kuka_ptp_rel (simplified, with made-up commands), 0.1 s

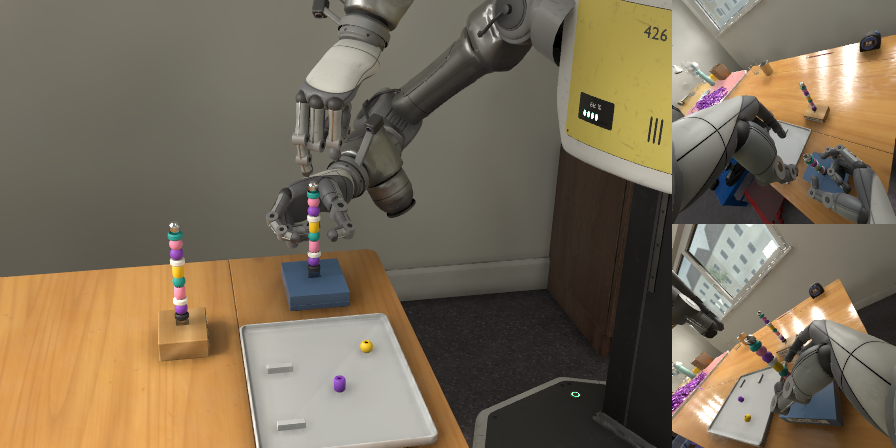R joints 9 51 -42 130 -19 -36 144, 549 -141 84, 42 87 -28, 90 -43 0, 22, tips 15 24 122, 17 77 124, 7 47 80, -11 44 71. L joints 123 20 -98 87 -90 82 -61, 548 -124 205, 4 -5 -100, -88 -47 -1, 30, tips 13 -19 134, 17 -83 136, 6 -47 81, -11 -43 71. Torso joints 529. Base. Camera 1131 807 617, -50 -76 -42, -84 55 0

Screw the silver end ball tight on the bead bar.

R: PTP_REL {A1 -1.15, A2 2.38, A3 1.42, A4 0.55, A5 0.65, A6 1.30, A7 0.68}
R: GRIP(22.4)
L: PTP_REL {A1 0.18, A2 1.99, A3 -0.47, A4 2.83, A5 -0.43, A6 0.14, A7 5.00}
L: GRIP(30.3)
